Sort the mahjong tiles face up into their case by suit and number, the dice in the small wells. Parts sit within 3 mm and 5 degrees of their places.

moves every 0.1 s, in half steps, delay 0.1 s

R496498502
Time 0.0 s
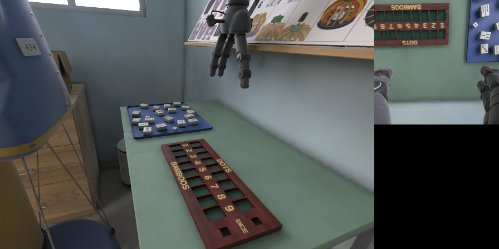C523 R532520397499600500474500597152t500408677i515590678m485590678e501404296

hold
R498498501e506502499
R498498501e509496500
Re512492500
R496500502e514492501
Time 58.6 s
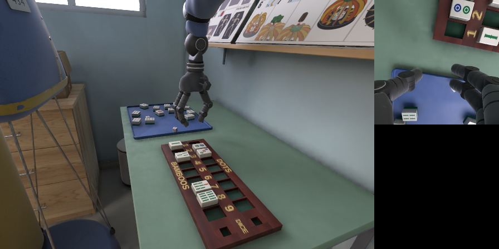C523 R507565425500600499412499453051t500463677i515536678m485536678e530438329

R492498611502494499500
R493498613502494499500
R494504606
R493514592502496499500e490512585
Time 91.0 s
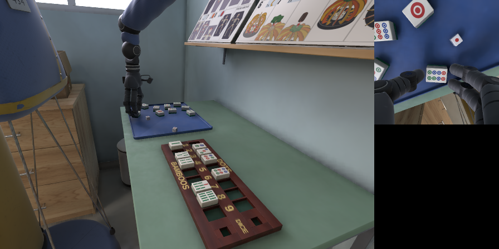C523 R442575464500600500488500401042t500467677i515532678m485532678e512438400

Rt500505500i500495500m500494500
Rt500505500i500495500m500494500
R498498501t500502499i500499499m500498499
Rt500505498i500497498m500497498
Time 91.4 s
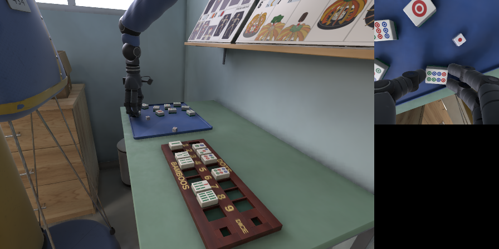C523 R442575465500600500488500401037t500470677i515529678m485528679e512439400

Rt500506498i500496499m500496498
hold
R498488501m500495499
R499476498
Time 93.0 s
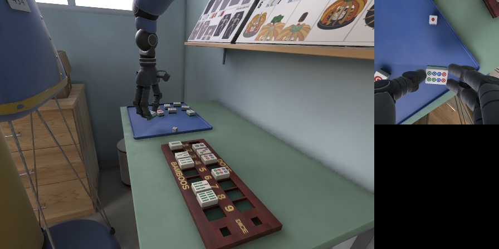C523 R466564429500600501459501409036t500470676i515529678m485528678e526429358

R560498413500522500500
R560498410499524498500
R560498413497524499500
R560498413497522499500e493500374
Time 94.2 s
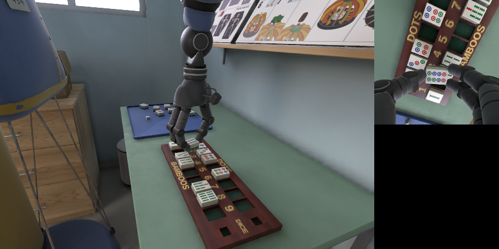C523 R506564372499600500420500440036t500470676i515529678m485528678e518430279

R560498410499522498500e451510406
R560498413499522498500e451514410
R557496417499522498500e453512421
R553498421498520501500e457510434
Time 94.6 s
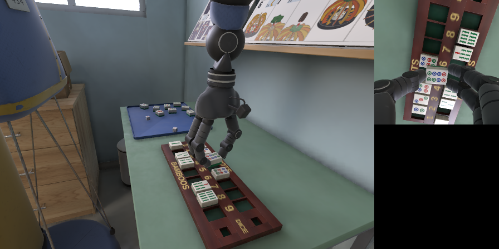C523 R520564352500600501411500454036t500470676i515529678m485528678e507431258

R546500434497516499500
R536504449499514498500
R523514467499510498500
R512524480
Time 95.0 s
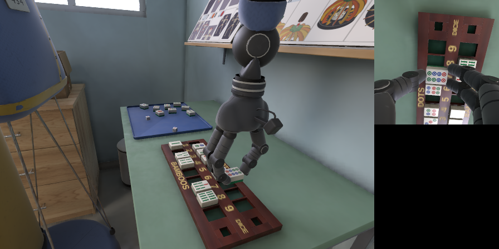C523 R529565339500600501406500465036t500470676i515529678m485528678e500434246

R503528494
R498526501e504526500
R497514504e502524495
hold
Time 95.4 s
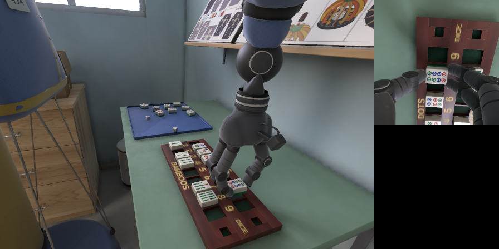C523 R530571337500600500406500466036t500470676i515529678m485528678e500438245

hold
hold
R498496501
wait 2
Ri500495498m500496499
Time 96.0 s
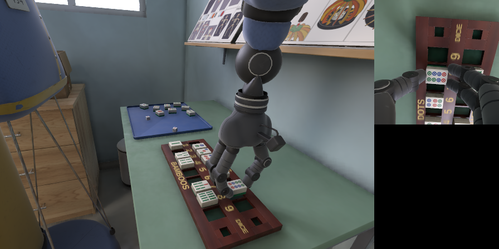C523 R530571337500600500406500466036t500470676i515529678m485528678e500439245

hold
R497496504
hold
hold
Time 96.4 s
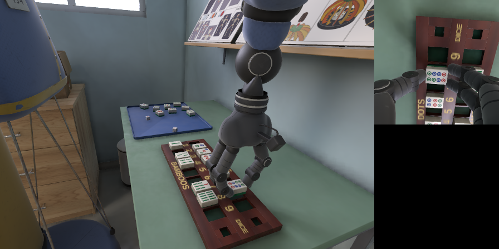C523 R530571338500600500406500466036t500470676i515529678m485528678e500439245

R498500501
R498504501500498500500
R498506501
R498506501500498500500
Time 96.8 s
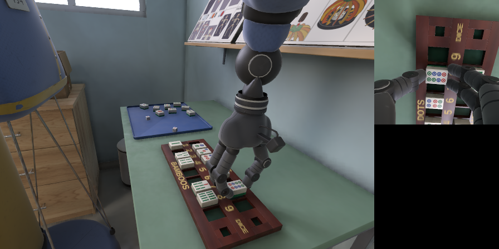C523 R530572338500600500406500465036t500470676i515529678m485528678e500440245

R496506502
R496504502
R498502501
hold
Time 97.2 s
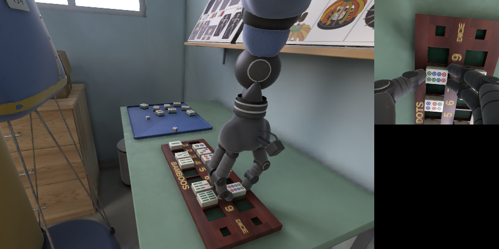C523 R530574338500600500406500465036t500470676i515529678m485528678e500441245

hold
R496496502
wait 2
Rt500503500i500498500m500498500
Rt500501500i500499500m500499500
R498496501t500499500i500502500m500502500
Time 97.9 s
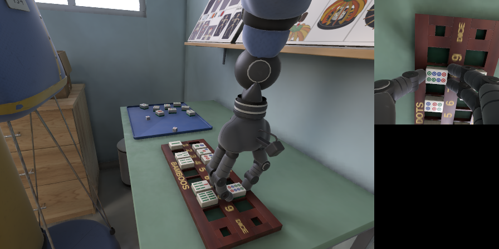C523 R530574338500600500406500465037t500470677i515529678m485529678e500441245

Rt500497500i500503500m500503500
Rt500496500i500504500m500504500
Rt500494500i500505500m500506500
hold
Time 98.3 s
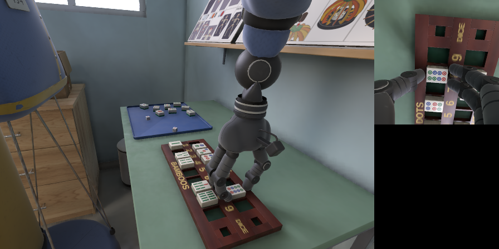C523 R530574337500600500406500465043t500466677i515532678m485532678e500441245

hold
hold
Ri500501500
R496490502
R496476502
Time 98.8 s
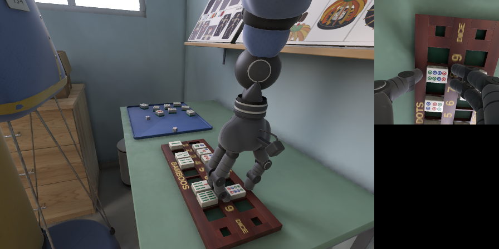C523 R530573338500600500406500465051t500462677i515536678m485536678e500440245

R496468509
R493466520
R485470540e516482525
R479476562500502500500e528484544
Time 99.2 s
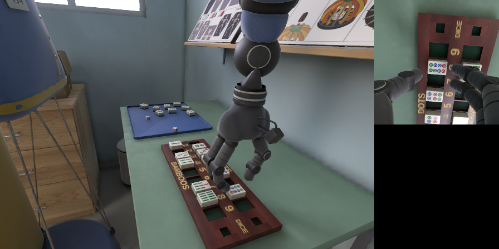C523 R529568340500600500406500465051t500462677i515536678m485536678e500438246

R471484582e540488560
R467492595500504500500e548494576
R465496603e552496588
R463498604500504500500e551498593
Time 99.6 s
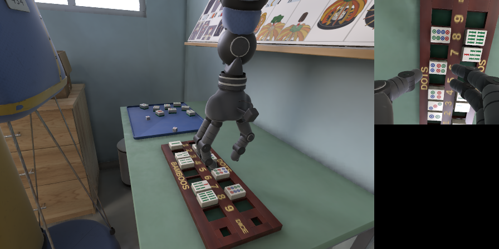C523 R524565358500600500406500467051t500462677i515536678m485536678e509435259

R463496604e546500593
R462498602500502500500e542504591
R462498602501502502500e538504595
R463496604501504502500e535504597
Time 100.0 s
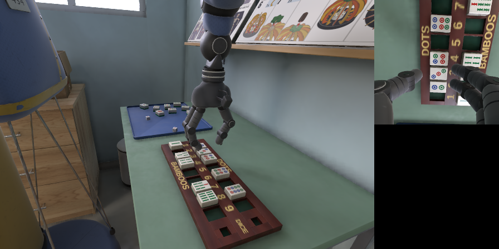C523 R515566383500600500405500469051t500462677i515536678m485536678e521433286

R465496603e530502597
R463498604502502499500
R463498604502502499500
R464498601502504499500
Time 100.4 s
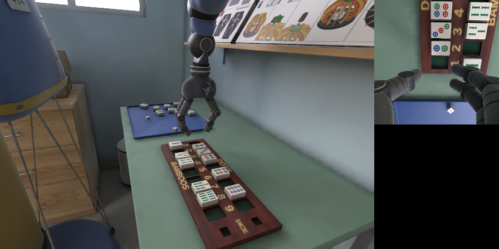C523 R509566402500600500404500471051t500462677i515536678m485536678e526434304

R464498601e512506602
R463498604500502500500e509506609
R463496604500502500500e504508605
R463498604502504499500e500510600
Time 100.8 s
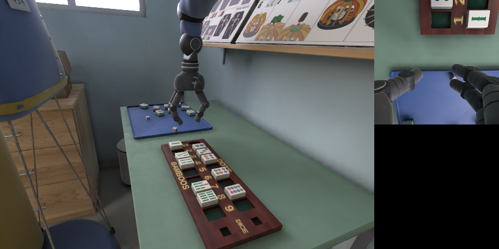C523 R502565424500600499404500473051t500462677i515536678m485536678e529435328

R465498603e496512598
R464496601500502500500e493514597
R464498601500504500500e489512597
R463498604e485510597
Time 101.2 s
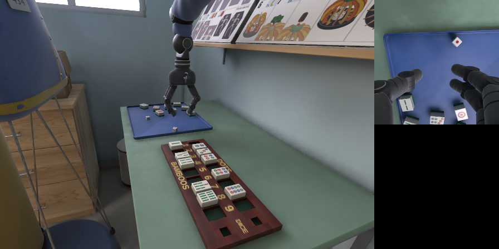C523 R495565446500600499403500475051t500462677i515536678m485536678e528436350

R463498604502502499500e480512597
R462498602502502499500e476514595
R466504596502504499500e475516589
R471514584
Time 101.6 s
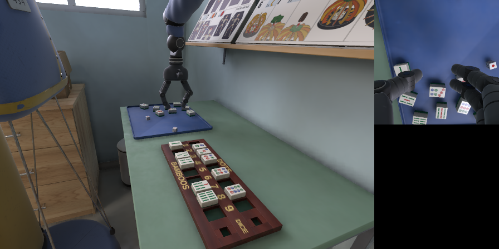C523 R487566470500600499403500478051t500462677i515536678m485536678e522439377

R478518564
R484520543
R492514523502502499500
hold
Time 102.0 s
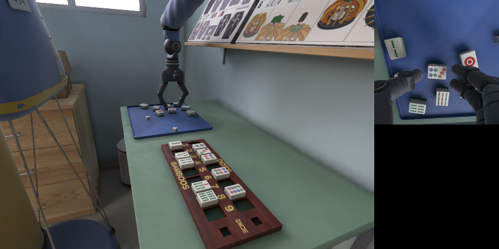C523 R483570480500600499402500479051t500462677i515536678m485536678e519443387

R498498501
hold
R498498501
R498508501t500506500i500495500m500495500
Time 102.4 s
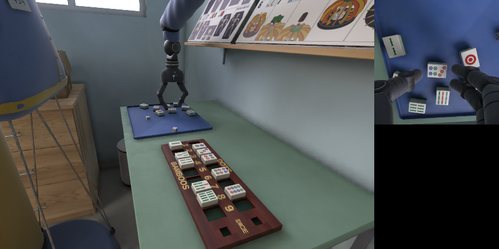C523 R483570480500600500402500479051t500462677i515536678m485536678e519443387

R499526498
R498530496t500506500m500495500
R497516499t500506500i500495500m500495500
R498504501t500506500i500495500m500495500
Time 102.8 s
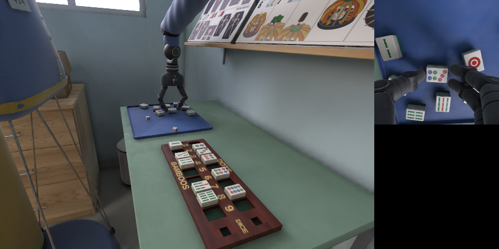C523 R483575480500600500402500479040t500468677i515531678m485531678e519446387

Rt500506500m500495500
Rt500503499i500499500m500498499
Rt500505498i500497499m500496499
R498494501t500507497i500496498m500495498
R498484501i500495499m500494499
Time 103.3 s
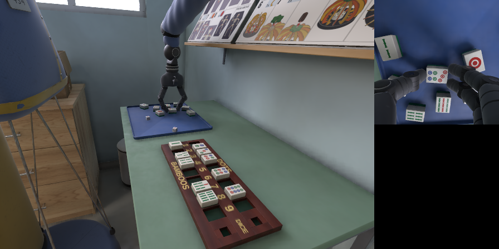C523 R483575480500600500402500479036t500471677i515530678m485530678e519447387

R498470496t500507498
R501458490
R505458477e506466474
R510464460498498501500e512470459
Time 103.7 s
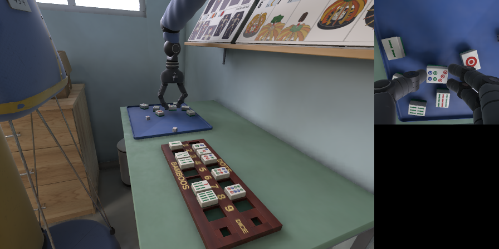C523 R484570479500600500402501479036t500471677i515530678m485530678e520443386

R518472440e519480442
R525482420500498500500e525486420
R530490409500498500500
R531494401498496501500
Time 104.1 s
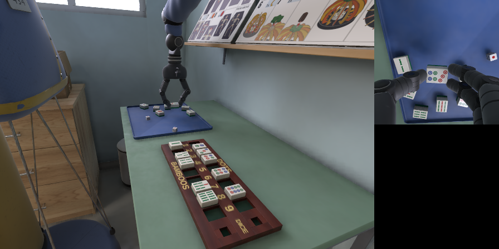C523 R488564467500600500403501478036t500471677i515530678m485529678e523438373

R530496400498496501500
R530496400e520494394
R531498399498498501500e513490395
R531498399498496501500e509492395
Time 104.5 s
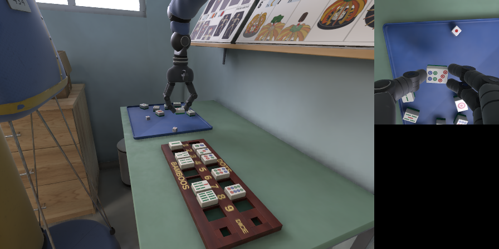C523 R495563445500600500403500476036t500471677i515530678m485529678e528436352

R530498400e505496392
R532496400500498500500e500496391
R531498399e495498391
R531498399497496499500e493498390
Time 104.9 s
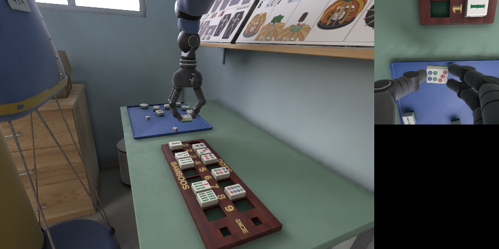C523 R502564423500600501404500474036t500471677i515530678m485529679e529434328

R531498399e488498390
R531498399498498501500e482498387
R531496401500498500500e477498390
R531498399e472500390
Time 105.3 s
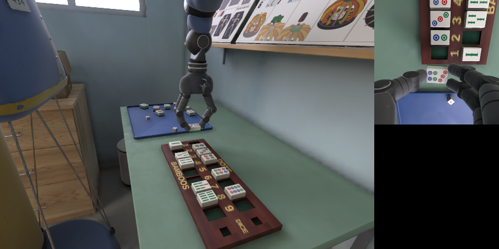C523 R509564401500600501404500472036t500471677i515530678m485529679e526433305

R531498399497496499500
R531498399
R531496399
R532496400500498500500e454504398
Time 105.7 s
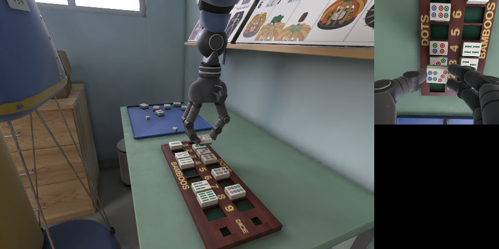C523 R516564379500600500405500469036t500471677i515530678m485529679e520433281

R531498401500496500500e451502406
R529498407
R525498416497498499500
R522500431
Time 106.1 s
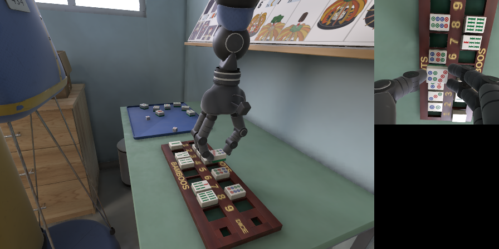C523 R523564358500600501405500467036t500471677i515530678m485529679e509434260

R515510453
R507520471
R502528487e499512494
R500528496
